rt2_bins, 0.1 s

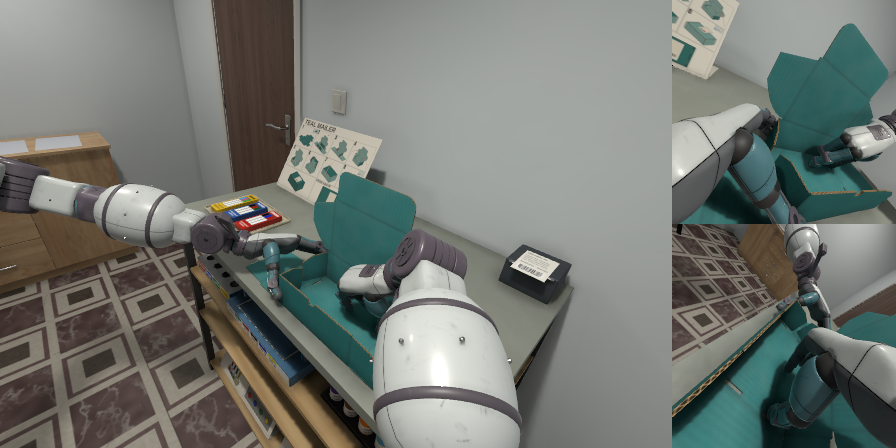R 736 -76 23, 25 5 -97, -12 99 2, 41, tips 22 16 153, 21 100 155, 8 54 93. L 707 82 40, 5 -90 -44, -100 -3 -5, 119, tips 18 23 145, 29 -143 143, 7 -138 149. Base. Camera 346 -378 509, 61 63 -48, 74 -67 5

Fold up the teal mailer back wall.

0 128 128 128 128 128 128 199 128 128 128 128 128 128 128 128 128 128 128 128 128 128 128 0 128 127 128 128 128 128 128 128 128 128 128 128
